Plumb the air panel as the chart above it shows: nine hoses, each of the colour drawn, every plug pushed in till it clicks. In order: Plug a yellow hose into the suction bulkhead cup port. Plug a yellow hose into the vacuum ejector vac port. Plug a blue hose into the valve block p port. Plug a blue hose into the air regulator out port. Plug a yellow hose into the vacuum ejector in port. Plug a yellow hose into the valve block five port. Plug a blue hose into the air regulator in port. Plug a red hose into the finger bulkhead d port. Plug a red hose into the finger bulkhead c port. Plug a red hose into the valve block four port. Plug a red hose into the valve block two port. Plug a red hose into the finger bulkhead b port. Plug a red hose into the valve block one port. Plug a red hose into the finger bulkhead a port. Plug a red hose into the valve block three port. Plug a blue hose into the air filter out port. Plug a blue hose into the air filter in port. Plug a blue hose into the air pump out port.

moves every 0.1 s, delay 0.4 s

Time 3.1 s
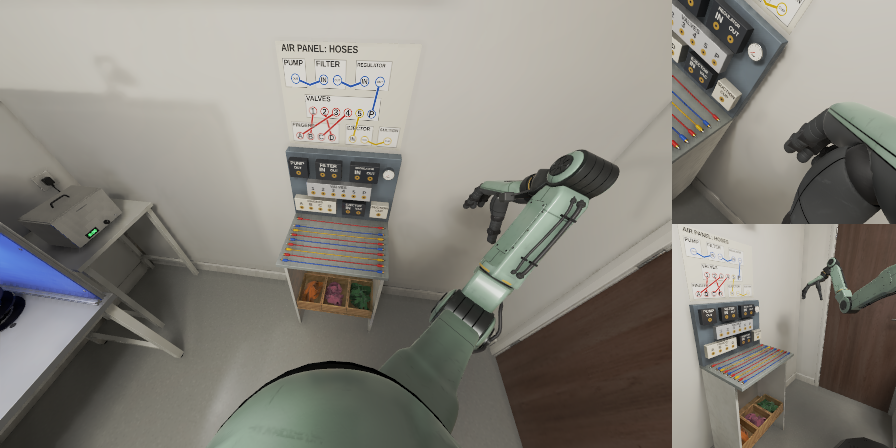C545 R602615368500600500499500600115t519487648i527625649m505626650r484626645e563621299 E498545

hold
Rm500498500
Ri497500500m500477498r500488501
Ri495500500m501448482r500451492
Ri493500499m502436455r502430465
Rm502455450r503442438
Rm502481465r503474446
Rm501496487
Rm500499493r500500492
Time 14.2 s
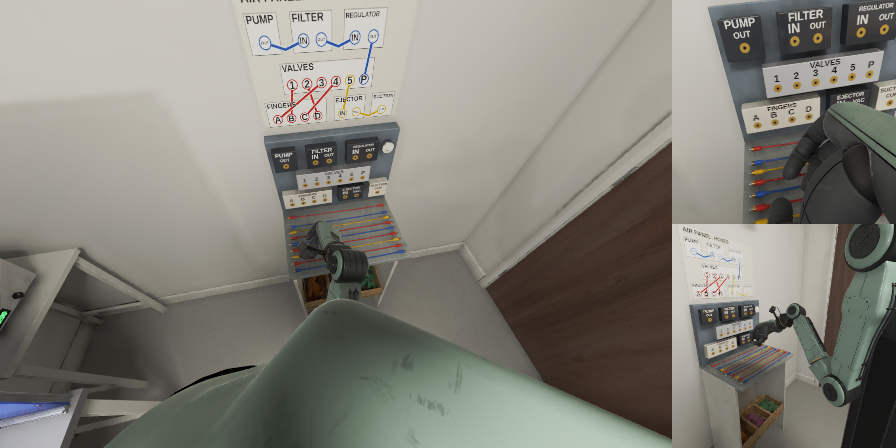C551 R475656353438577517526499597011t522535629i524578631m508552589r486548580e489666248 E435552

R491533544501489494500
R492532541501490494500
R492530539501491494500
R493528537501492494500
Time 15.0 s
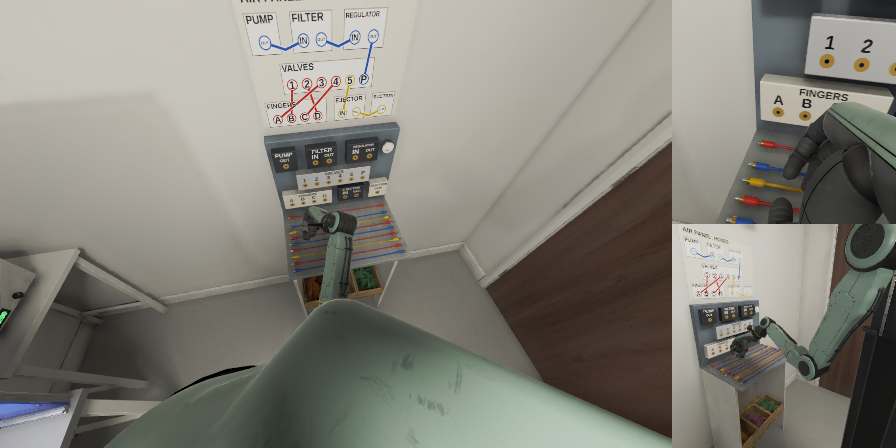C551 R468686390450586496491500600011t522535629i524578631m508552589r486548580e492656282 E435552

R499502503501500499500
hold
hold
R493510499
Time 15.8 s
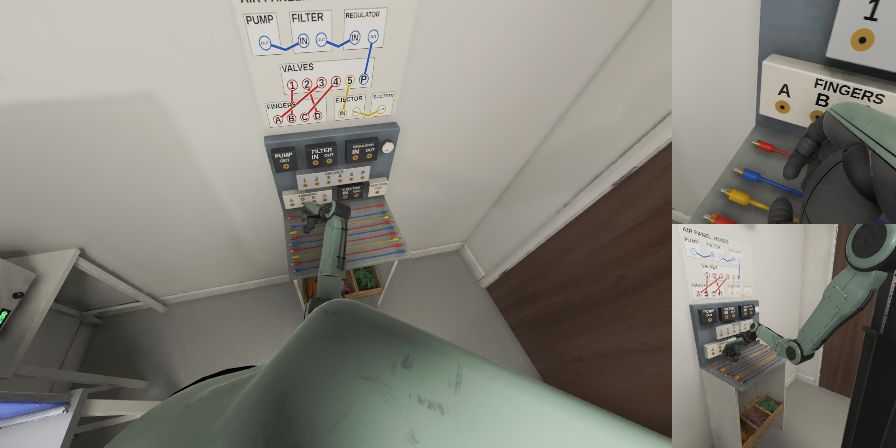C551 R465696403456589492481500598011t522535629i524578631m508552589r486548580e492650293 E435552

R494509498
R493505498
R490503497
R491504497i499500500
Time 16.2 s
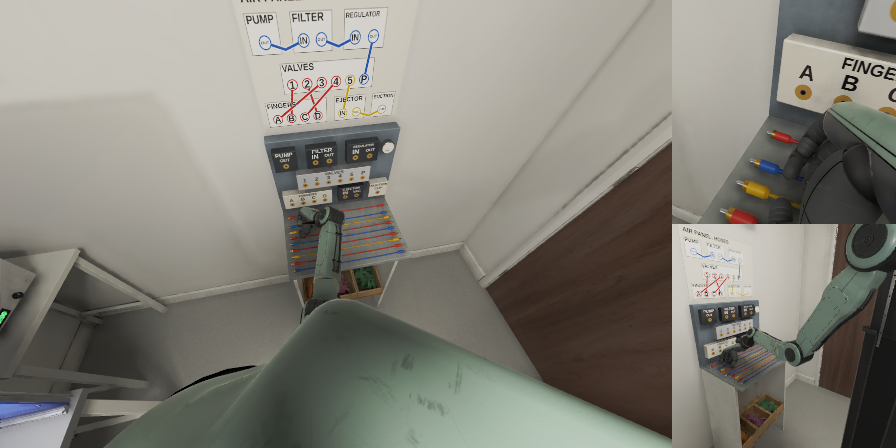C551 R459705401456589491480500598011t522535629i524578631m508552589r486548580e490651292 E435552

R493505498
hold
hold
hold
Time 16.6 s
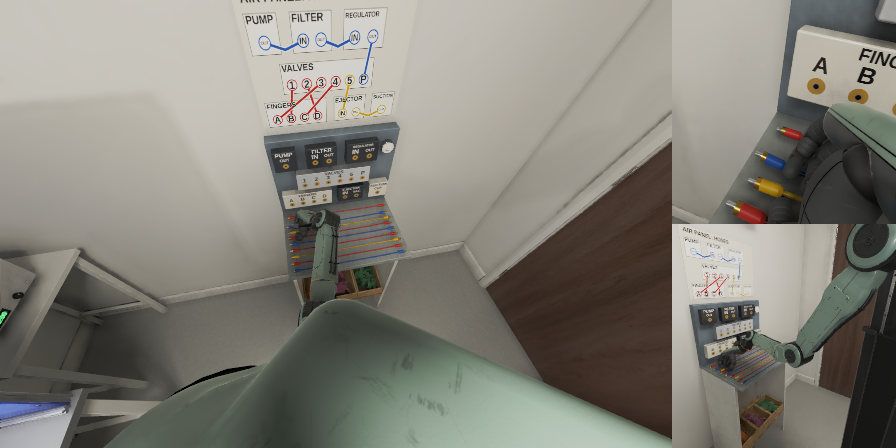C551 R456706401456589491480500598011t522535629i524578630m508552589r486548580e488651291 E435552

hold
hold
Rt500503500i500497500
Rt500504500i501496500
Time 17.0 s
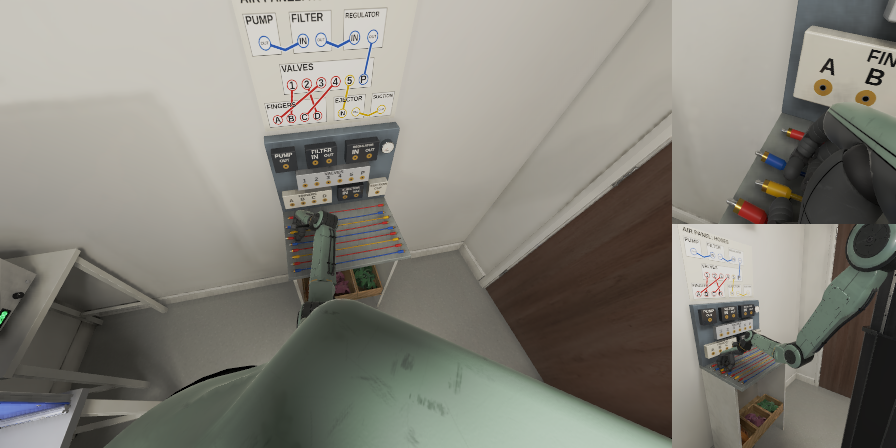C551 R455707401456589492480499598011t522535628i523577630m508552589r487548580e488651291 E435552

Ri501496500
Ri500496501
R499504499t499502501i500496501
Ri500496501
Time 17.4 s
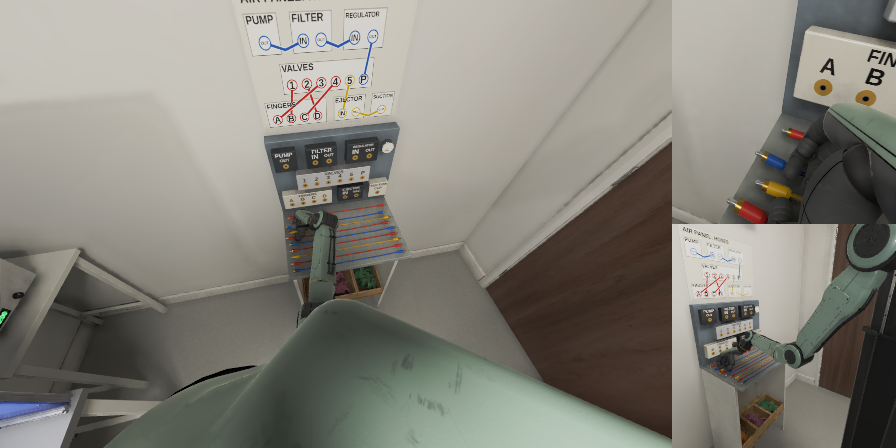C551 R455707401456589492480499598009t523536628i524576630m508552589r486548580e488651291 E435552

Rt499502500i500495500
Rt500504500i501495500
Rt500504500i501495500
Rt500502499i501498499
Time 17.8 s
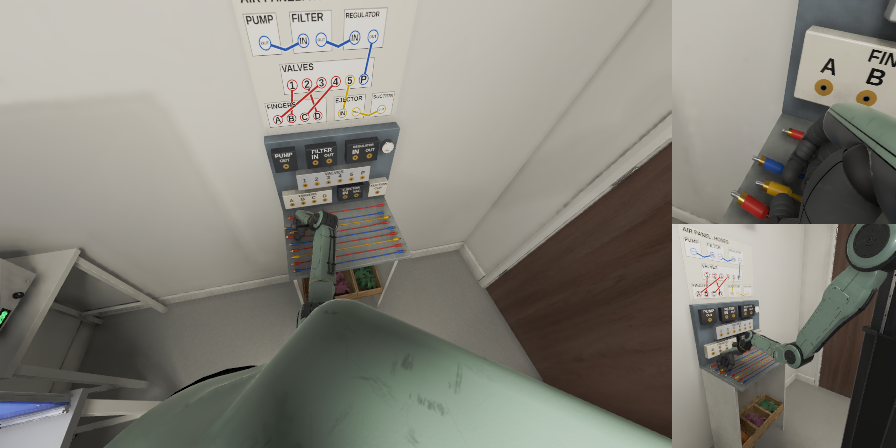C551 R454707401456589492480499598003t523539629i524571630m508552589r486548580e488651291 E435552

Rt500508496i501492496m500500497r500500497
Rt501515492i502487492m500500496r500500496
Rt502516492i503485492
Rm500500496r500500496
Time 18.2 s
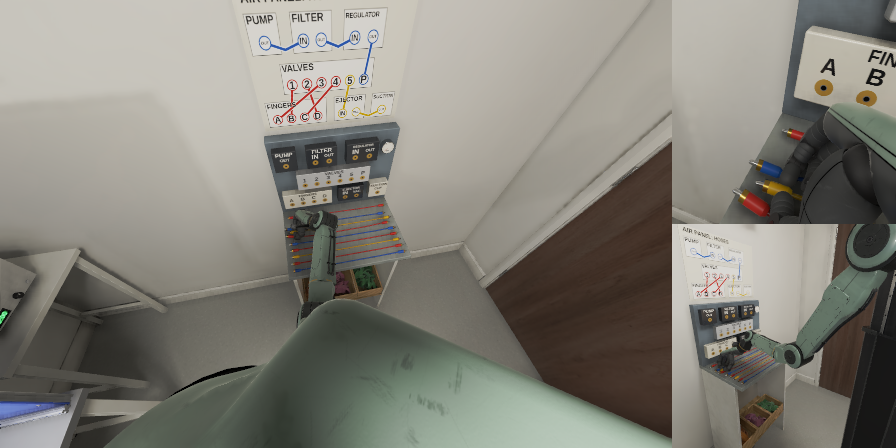C551 R454706401456589492480499598000t523541629i525567631m508552589r486548580e488651291 E435552

Rt501516492m500500496
Ri503485491m500500496r500500497
Rm500500496r500501497
hold
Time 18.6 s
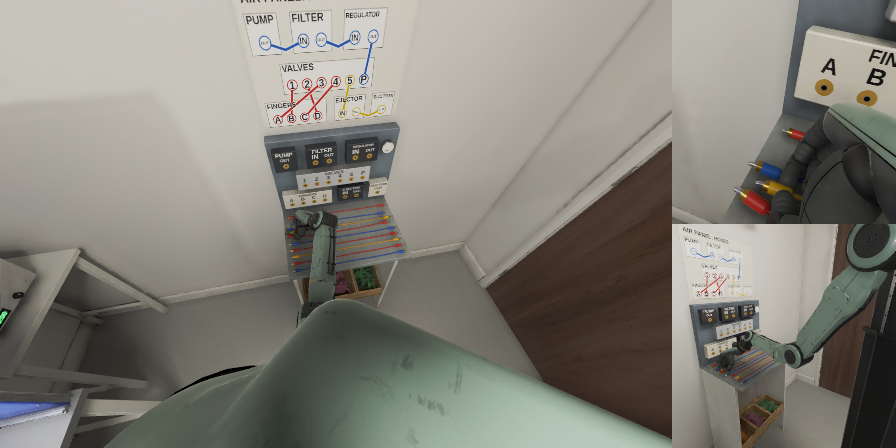C551 R454707401456589492480499598000t523542628i525567630m508553586r486548576e488651291 E435552

Rm500500497r500501497
Rm500500497r500501497
R502504500
R508504501m500501498r500501498
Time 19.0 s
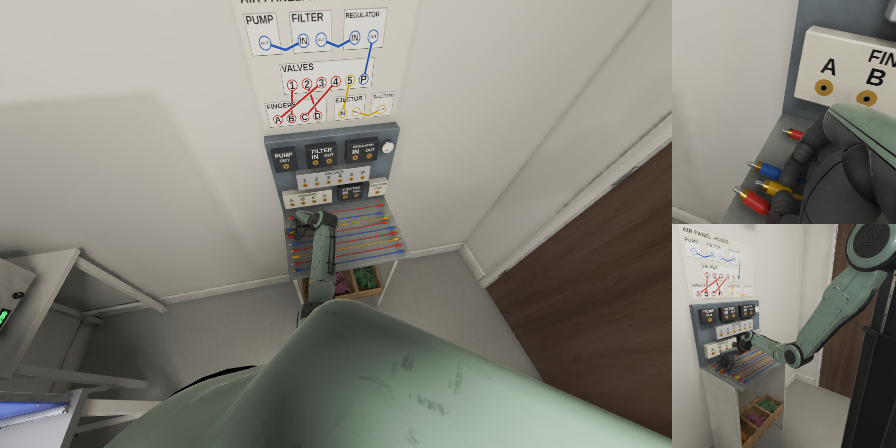C551 R454707401456589492480499598000t523542628i526567631m508553580r486549572e488651291 E435552

R512503502
R511501501
R508496500
R505489498
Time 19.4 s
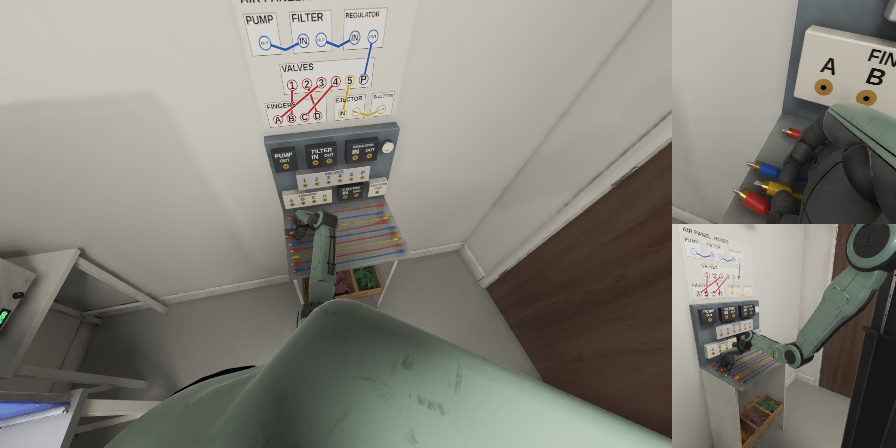C551 R455707401456589491480500598000t523542628i526567631m508553577r486550569e488651292 E435552

R502481497
R500475496
R500478497
hold
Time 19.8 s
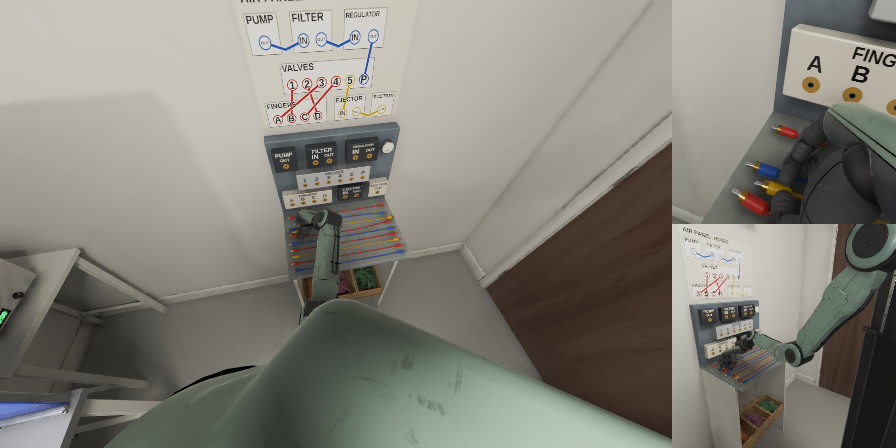C551 R459705401456589491480500598000t523542629i526567631m508554576r486551568e490651291 E435552

R500498500
hold
hold
hold
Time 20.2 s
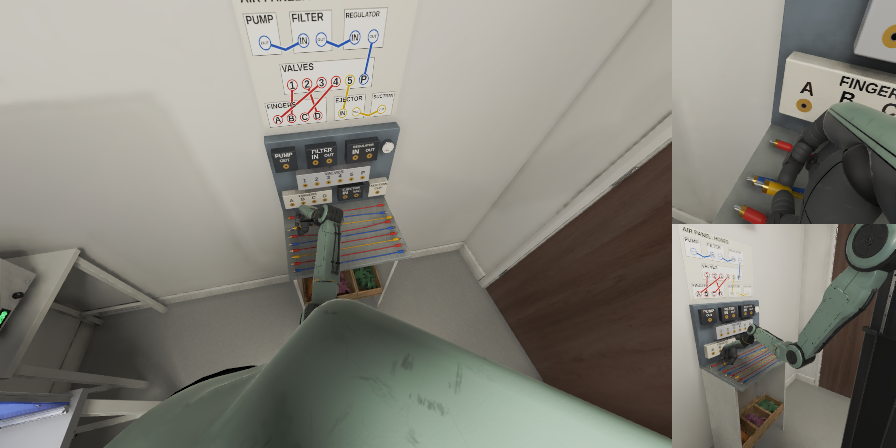C551 R459696400456589492480500598000t523543629i526567631m508554576r486551568e490652290 E435552

R509475499499501505500
R517449497498501510500
R521439497498501511500
R521440496497501512500
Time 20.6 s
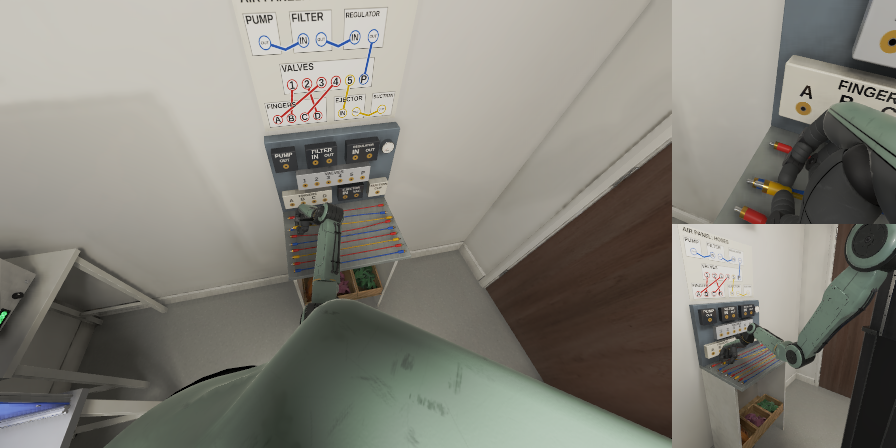C551 R459696400456589491480500598000t523543629i526567631m508554576r486551568e490652290 E435552

R521440496497501512500
R521440497497501512500
R522441497498501512500
R523441497498502512500
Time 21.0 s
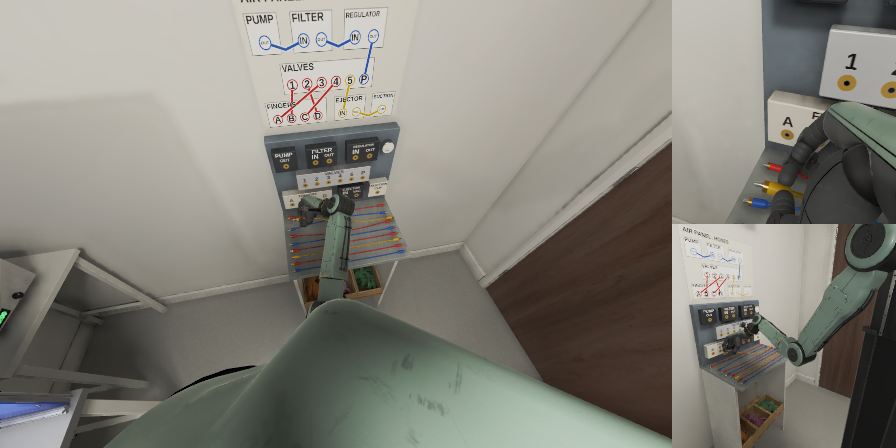C551 R466676398444582491482499598000t523543629i526567631m508554576r486551568e495650292 E435552

R525441498498503511500
R526442499499505511500
R528444499501507510500
R529445499501509509500
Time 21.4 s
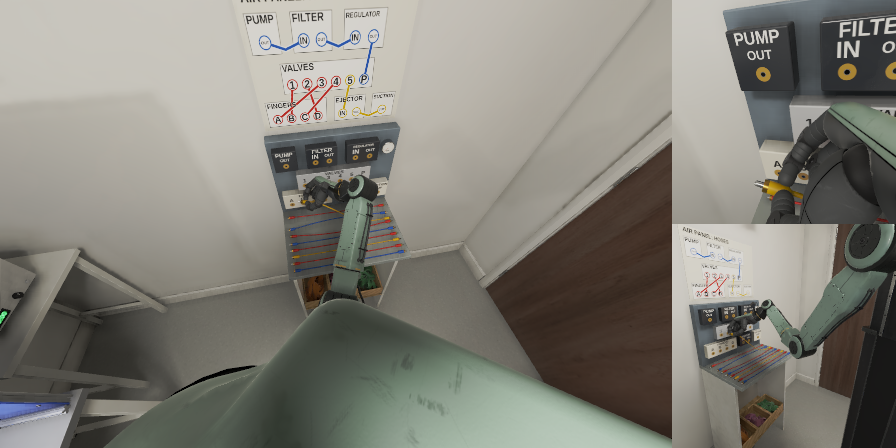C551 R474649397430571490485499599000t523543629i526567631m508554576r486551568e503645297 E435552

R530445500501510508500
R531447500502511508500
R529452500503513507500
R526457498503516506500
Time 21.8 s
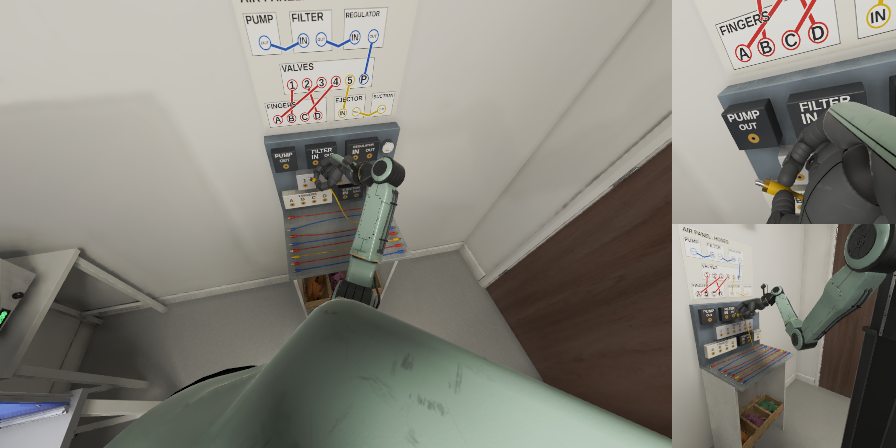C551 R486624397420560498495497600000t522543628i526566631m508554576r486551568e512640301 E435552

R522466496503520504500
R518475494503524502500
R513485493503527501500
R509492492503528499500
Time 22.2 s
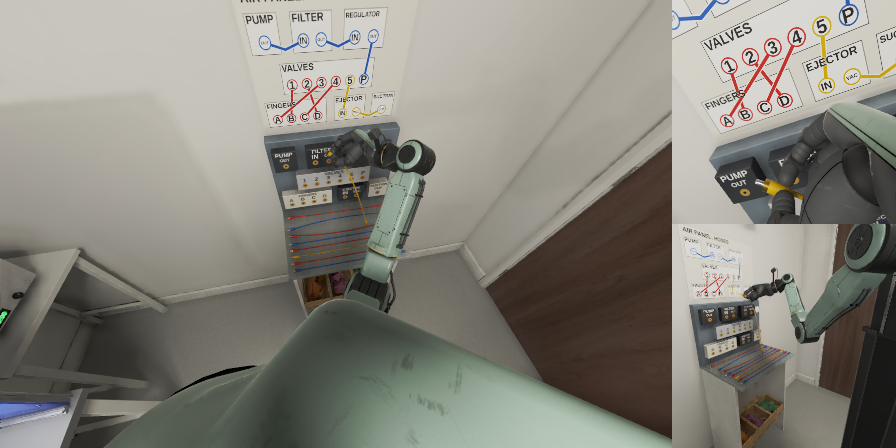C551 R499601397415550515515494599000t522543628i526566631m508554576r486551568e518637302 E435552

R506495493503527498500
R505497494502525498500
R505498494502524498500
R505499494502524498500
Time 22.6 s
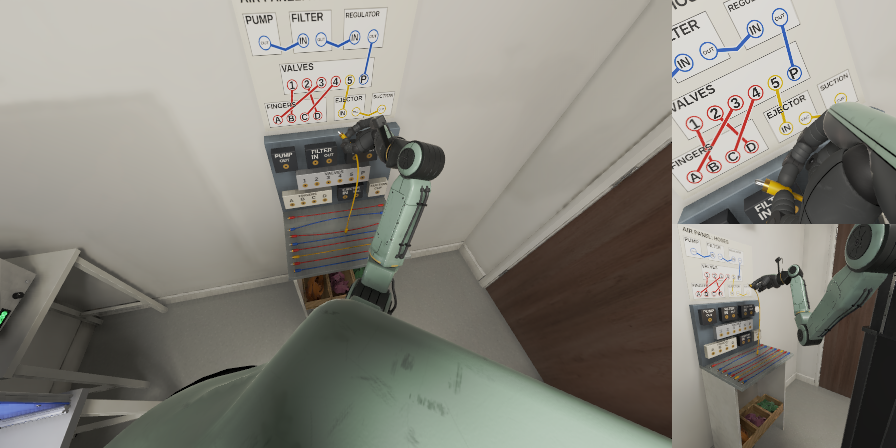C551 R507591396426547548550491586000t522543628i526566631m508554576r486551568e514643297 E435552

R505499493502524498500
R505499492502524497500
R508500489502524497500
R511503485501524496500
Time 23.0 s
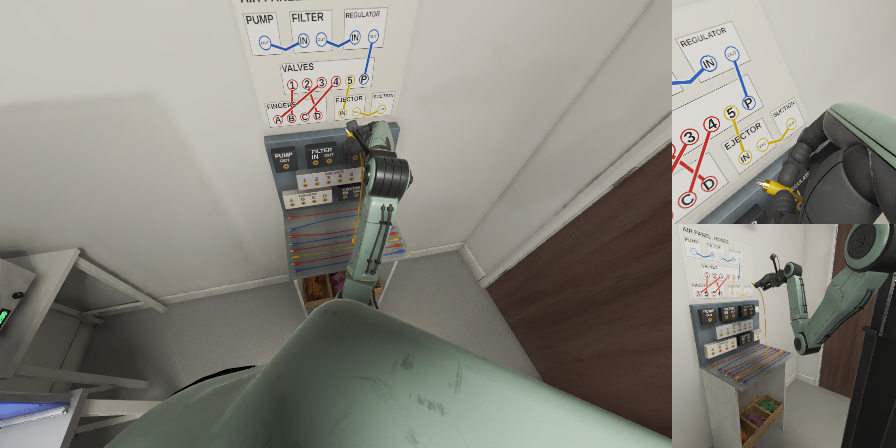C551 R511589394451546574578487561000t522543628i526567631m508554576r486551568e504647294 E435552

R515505479501524495500
R519506473501522495500
R521509471501520495500
R521513471501518495500
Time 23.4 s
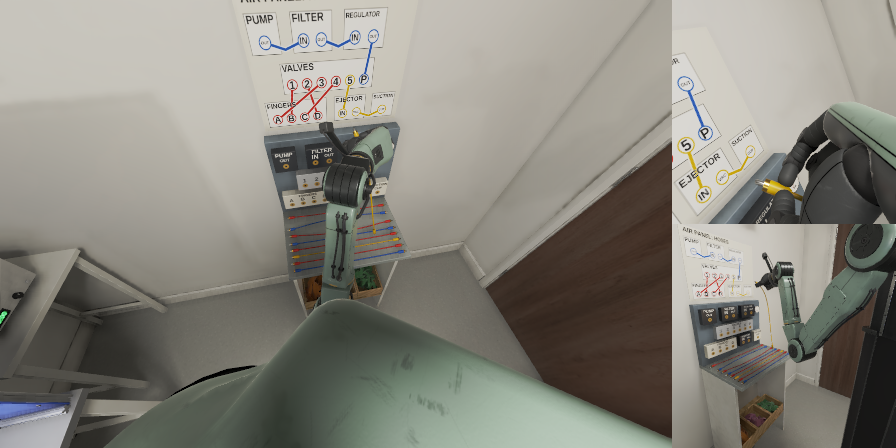C551 R516588390481544588594482529000t522543628i526567631m508554576r486551568e493650292 E435552

R519518473500515495500
R515525478499512496500
R511531483499509498500
R506538489499505499500
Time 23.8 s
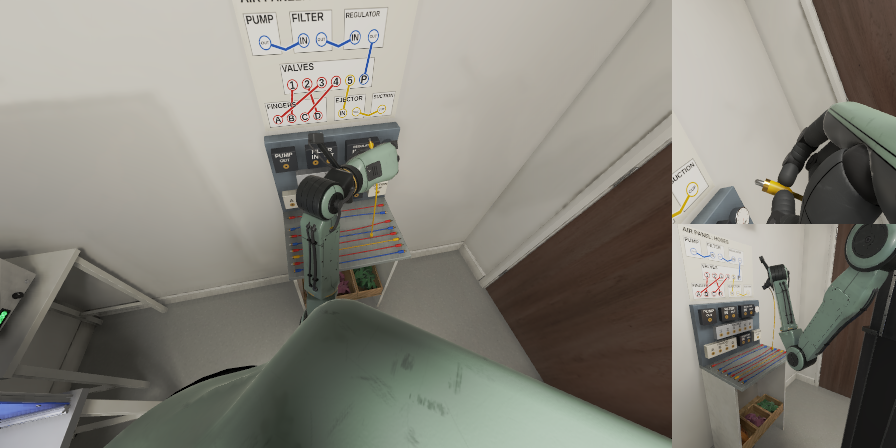C551 R526591378513542590597475498000t522543628i526567631m508554576r486551568e488655284 E435552

R504543494498502500500
R503545498498500502500
R504546503497498503500
R505549509495496503500
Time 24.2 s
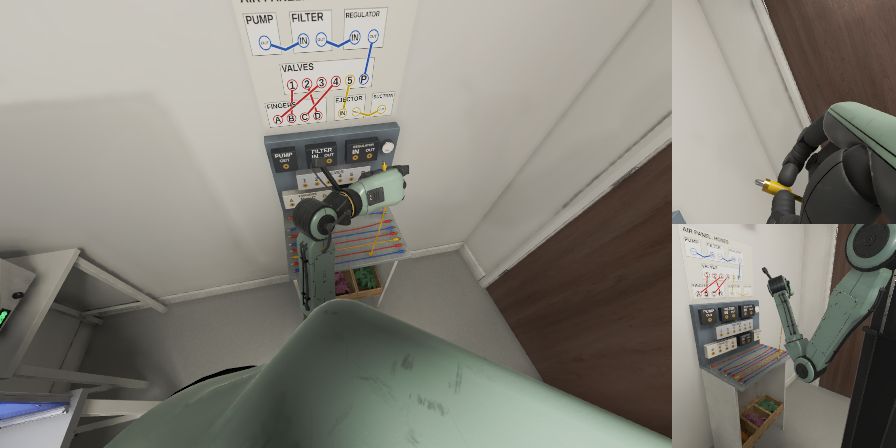C551 R533602369528541587594471483000t522543628i526567631m508554576r486551568e487661269 E435552

R507551516494494504500
R508552523493492505500
R510552527492491505500
R511552529491491506500t502516492i502484490r500501500
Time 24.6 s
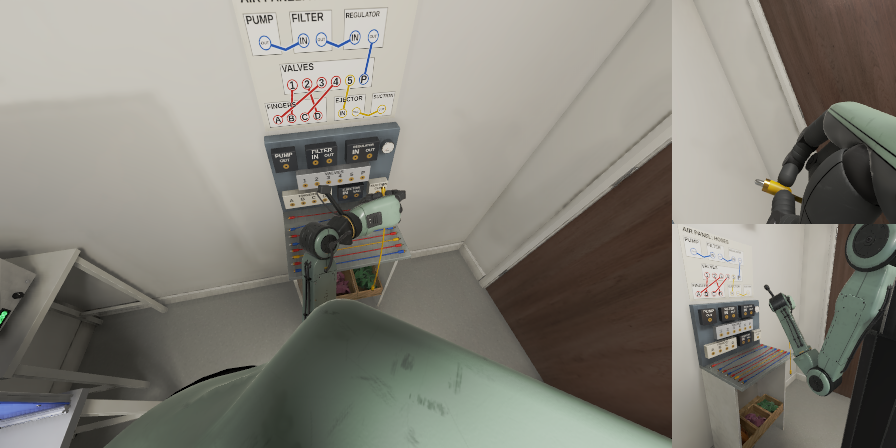C551 R534623369526545585595474485000t522543628i526567631m508554576r486551568e488665256 E435552

R511550532491491506500
R512547536491492505500
R513543540490494505500
R514538543489496504500
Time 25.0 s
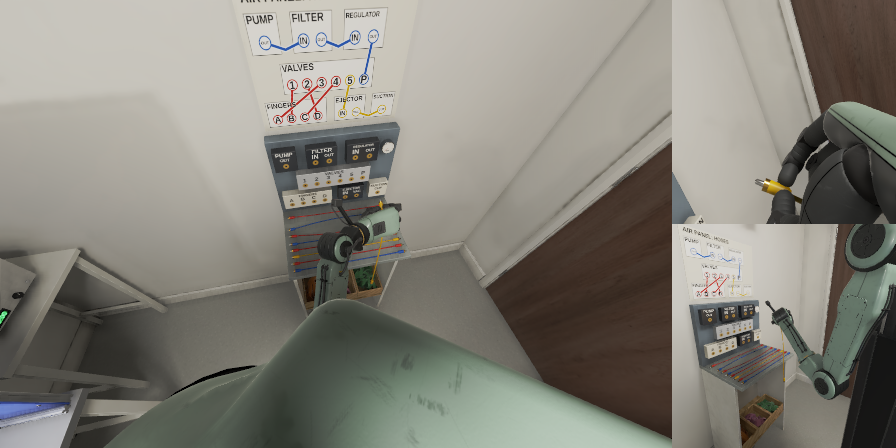C551 R538646380512556582598480499000t522543628i526567631m508554576r486551568e490665256 E435552

R515533544489498503500
R514527542490499503500
R512522540490500503500
R510518536491500502500
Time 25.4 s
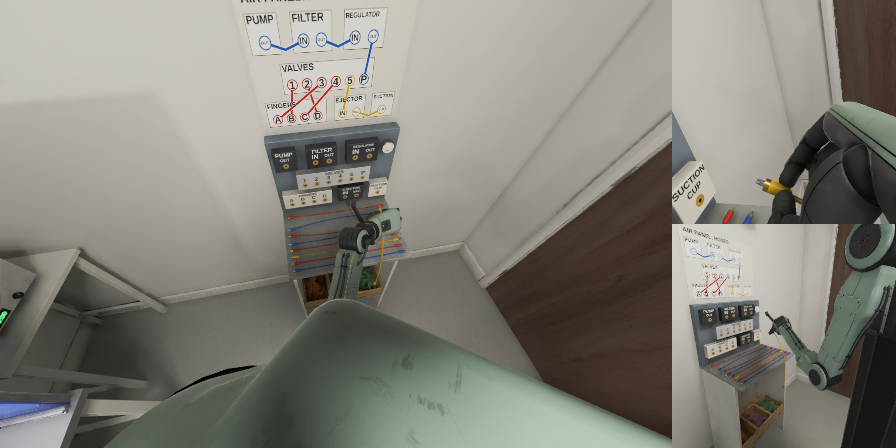C551 R543668396499567574599489512000t522543629i524567631m508554576r486552568e495661270 E435552

R508515533493500501500
R506515531494501501500
R502512529494501501500
R499510528495500501500
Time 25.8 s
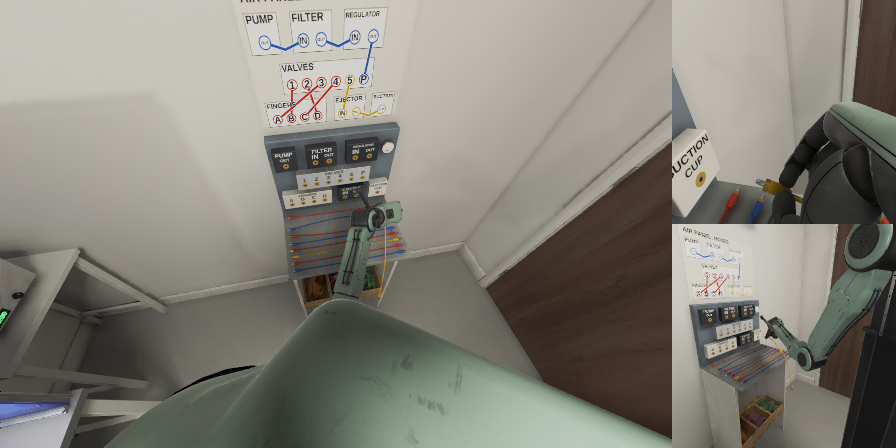C551 R549681413494577563599496514000t522543629i524567631m508554576r486552568e500651289 E435552

R498507523496500500500
R498502511498500500500
R499498503
hold
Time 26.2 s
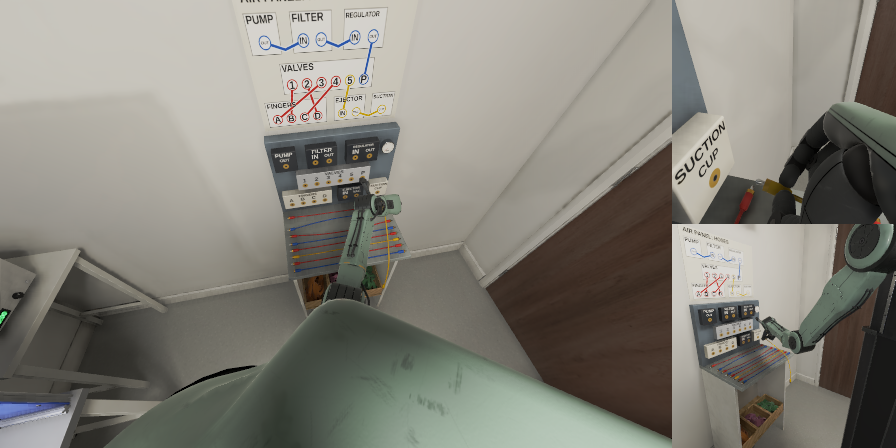C551 R551688426493583556599500514000t522543629i524567632m508554576r486552568e504639304 E435552

hold
hold
hold
hold
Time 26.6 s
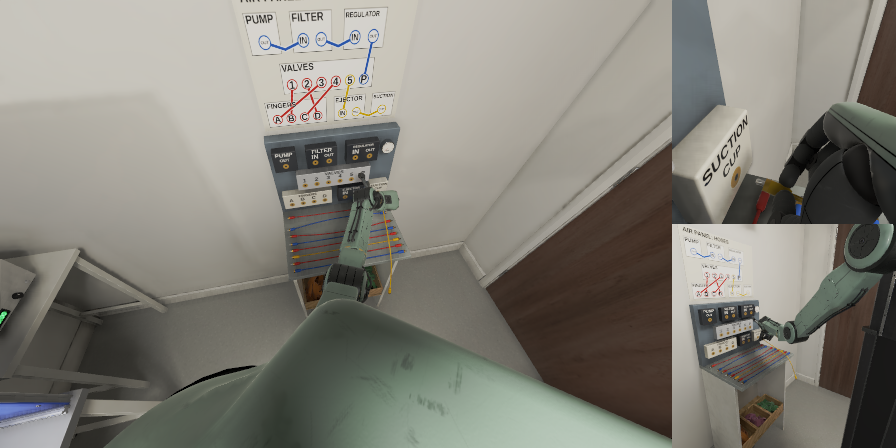C551 R550689430492584553599500514000t522543629i524567632m508554576r486552568e504635308 E435552

hold
hold
hold
hold
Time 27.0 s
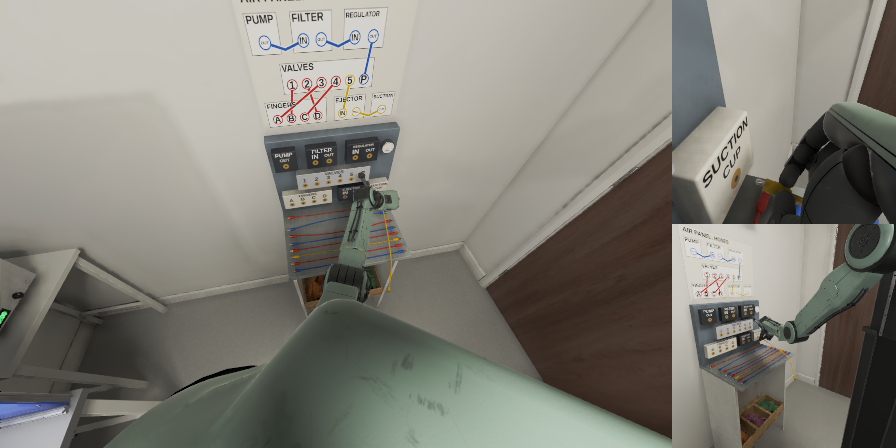C551 R550689430492584553599500514000t522543629i524567632m508554576r486552568e504635308 E435552

R500500501
R500500504500497500500
R499501508500495500500
R498502510500496500500
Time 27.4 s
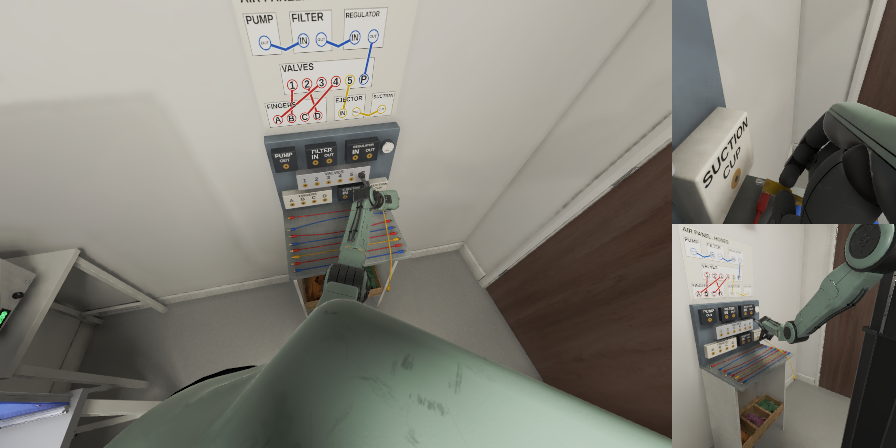C551 R550689430492584554599500514000t522543629i524567632m508554576r486552568e504635308 E435552

R497501510
R498499508
R498499505
R499495503i504483489
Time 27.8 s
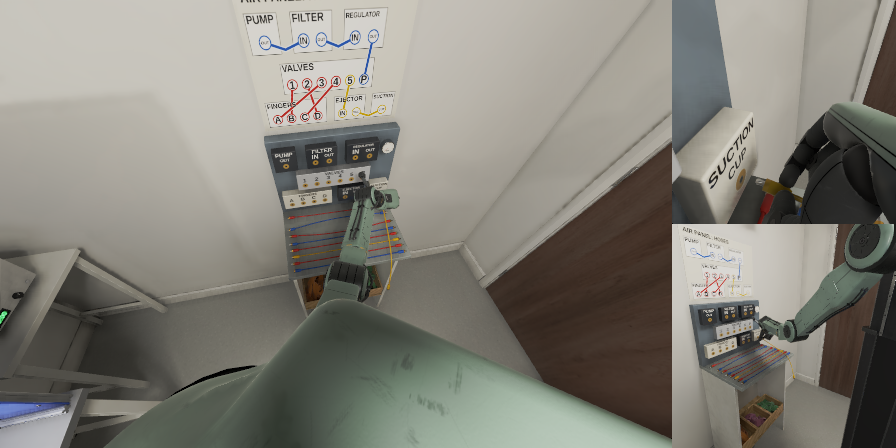C551 R550690433490584553598500518000t522543629i524567632m508554576r486552568e505633311 E435552

R499493502
R499493502
hold
hold
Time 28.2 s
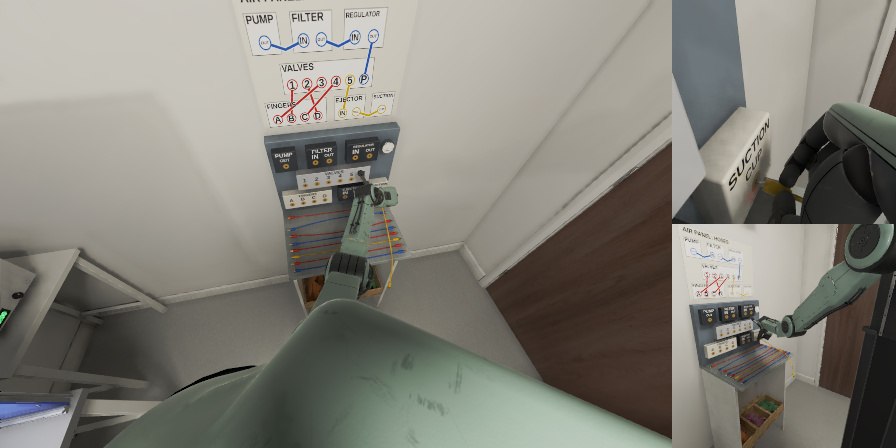C551 R549690435489584553598500519000t522543629i524567631m508554576r486552568e505630313 E435552

hold
R498497503t504521488i505478484
R496496505t504523487i505477483
R494496507
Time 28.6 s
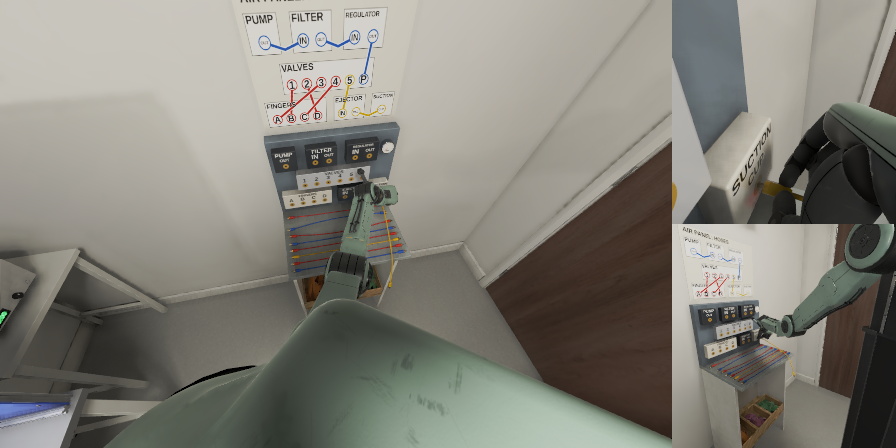C551 R549688436490584553598500519000t521543629i524567632m508554576r486552568e505630313 E435552

R495495508
R496495508
R496497507
R496498507
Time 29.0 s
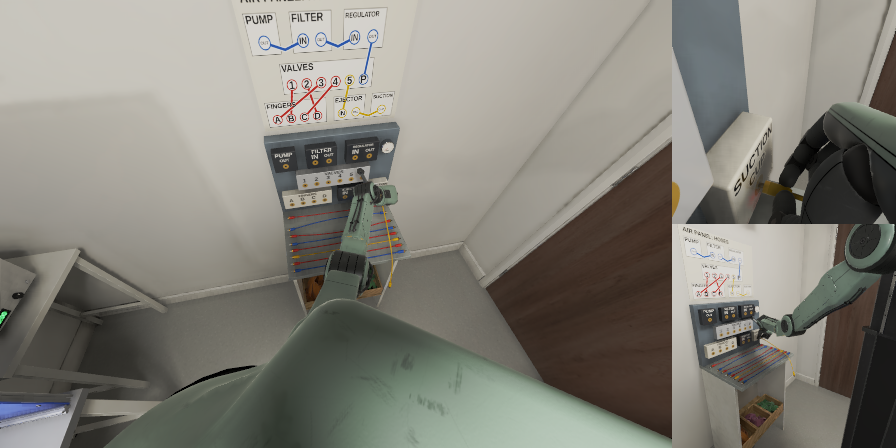C551 R549688436490584553598500519000t521543629i525567632m508554576r486552568e505628314 E435552

R496497506
R495496507
hold
hold
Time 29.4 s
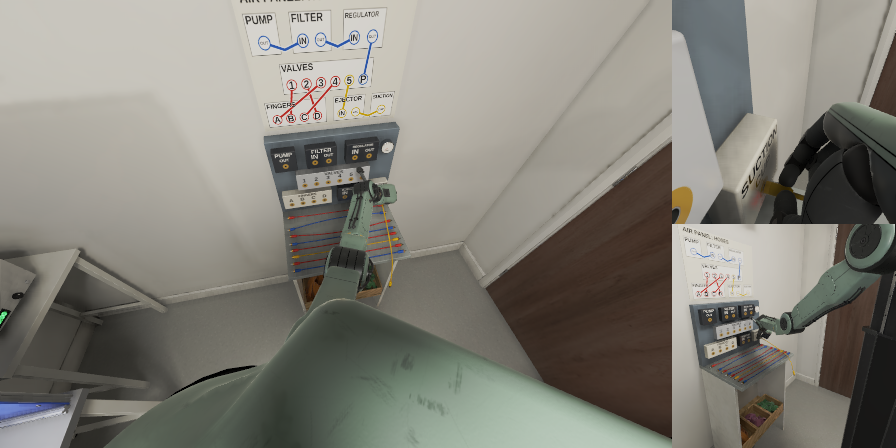C551 R548688438490584553598500519000t520544629i525567632m508554576r486552568e505627316 E435552

R495497507
hold
R495497508
hold
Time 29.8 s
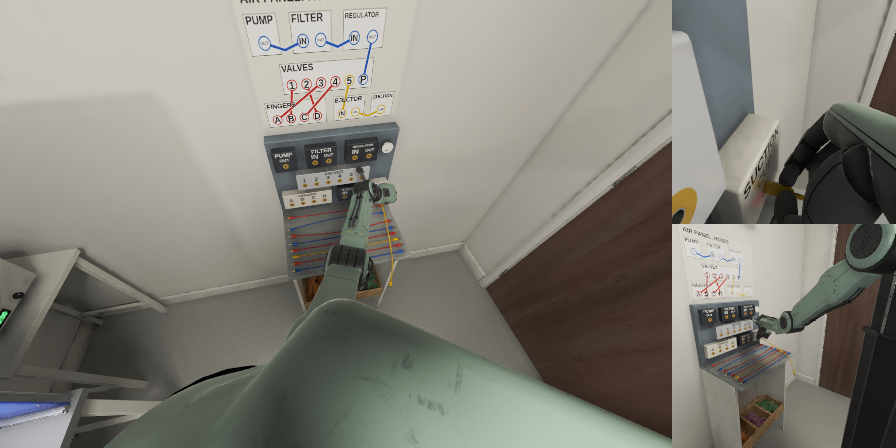C551 R548688438490584553598500518000t520544629i525567632m508554576r486552568e505626317 E435552

hold
hold
R498499501t503512494i502487492
R497497501t500501500i500499500
